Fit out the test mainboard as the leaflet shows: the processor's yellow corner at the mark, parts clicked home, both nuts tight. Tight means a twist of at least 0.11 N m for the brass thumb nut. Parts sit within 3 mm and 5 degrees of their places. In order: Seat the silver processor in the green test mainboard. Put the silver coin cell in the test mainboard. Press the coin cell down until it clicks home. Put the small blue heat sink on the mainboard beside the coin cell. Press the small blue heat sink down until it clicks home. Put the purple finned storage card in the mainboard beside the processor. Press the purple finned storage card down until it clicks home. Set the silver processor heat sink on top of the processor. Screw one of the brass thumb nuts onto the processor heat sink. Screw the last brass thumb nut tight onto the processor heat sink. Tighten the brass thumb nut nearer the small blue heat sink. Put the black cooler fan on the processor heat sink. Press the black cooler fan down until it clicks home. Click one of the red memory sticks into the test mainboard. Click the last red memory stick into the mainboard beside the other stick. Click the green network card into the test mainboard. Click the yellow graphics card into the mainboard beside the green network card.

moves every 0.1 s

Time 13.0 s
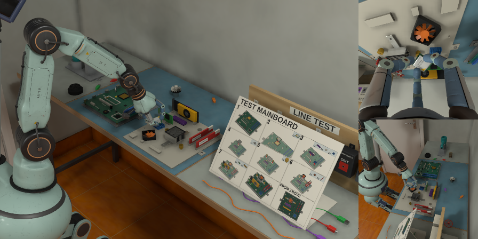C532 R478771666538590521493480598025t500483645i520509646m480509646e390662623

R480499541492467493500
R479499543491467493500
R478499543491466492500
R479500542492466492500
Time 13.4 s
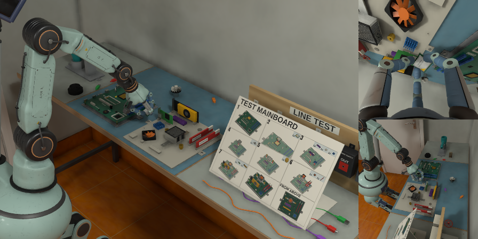C532 R468771687537588529440499580025t500483645i520509646m480509646e391662624

R479500542492467492500
R479501543492467492500
R479501542491467492500
R479502543490466492500
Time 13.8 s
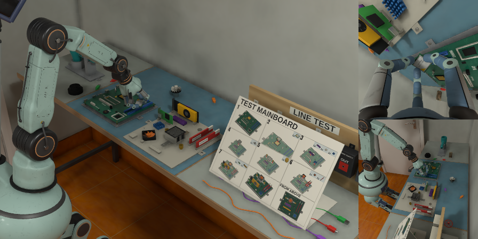C532 R459771705531588534410516540025t500483645i520509646m480509646e394664629

R479503543489467492500
R480504542488467491500
R479504543488467488500
R479505542489468486500
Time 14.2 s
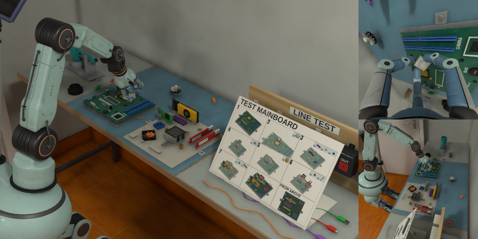C532 R450773724528590532406533488025t500483645i520509646m480509646e398667639

R480506540490470485500
R481507537492473484500
R484507531494477486500
R487508524496482489500
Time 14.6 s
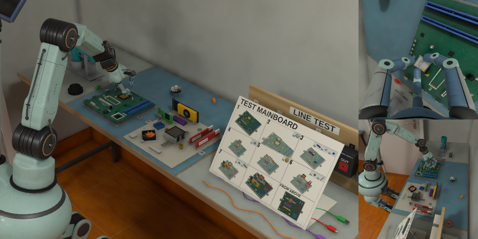C532 R442776740534588533429547448025t500483645i520509646m480509646e398672649

R493510514498489493500
R497511506499495497500
R499507502
R500503500
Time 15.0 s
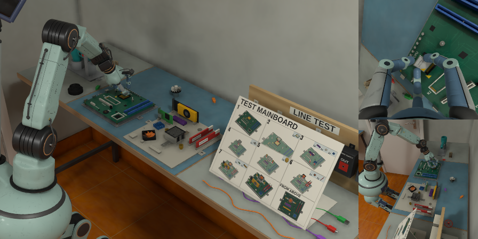C532 R440780744536587534438550439025t500483645i520509646m480509646e398674653

hold
hold
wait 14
R500501500
R498502500498500501500
